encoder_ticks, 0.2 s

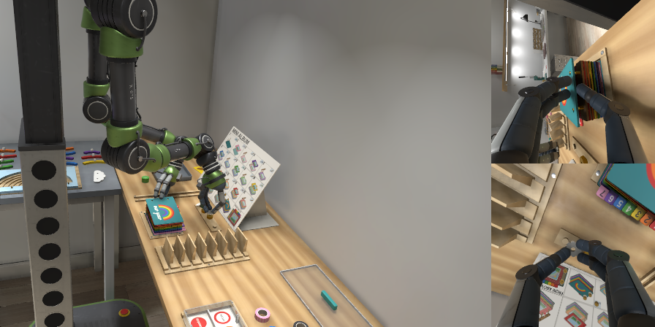R joints -33 -4 90 -41 -85 -89, 417 -91 881, 0 -1 -100, -57 82 -1, 8, tips 0 -12 145, 12 13 147, -12 13 146. L joints -5 -9 80 21 -88 -122, 261 54 867, -55 -74 -39, 17 36 -92, 6, tips 0 13 145, 12 -11 146, -12 -10 146. Torso joints 803. Base. Camera -90 -1306 1629, 42 82 -39, 91 -40 12
1674,2001,3068,1584,1077,1039,8,0,-12,145,12,13,147,-12,13,146,1987,1948,2954,2289,1044,656,6,0,13,145,12,-11,146,-12,-10,146,803,0,0,2048

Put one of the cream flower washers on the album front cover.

1587,1954,3124,1585,1100,1000,0,0,-4,141,12,5,144,-12,5,143,2000,1930,3016,2251,1022,662,10,0,17,146,12,-10,146,-12,-11,146,803,0,0,2048
